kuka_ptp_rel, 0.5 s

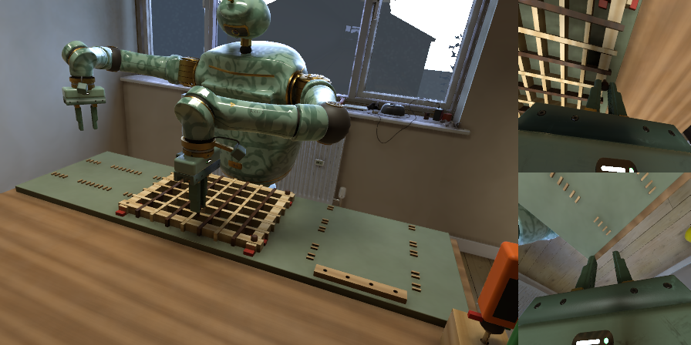R joints 116 71 -93 112 -124 117 -67, 480 -359 905, 0 0 -100, 93 -36 0, 30. L joints 103 35 -82 84 126 -117 8, 601 204 869, 0 0 -100, 98 18 0, 13. Torso joints 187. Base. Camera 1102 632 1231, -80 -45 -39, -52 85 8

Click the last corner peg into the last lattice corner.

L: PTP_REL {A1 1.60, A2 -19.12, A3 -1.68, A4 -14.07, A5 -0.80, A6 1.26, A7 4.47}
L: GRIP(0.0)
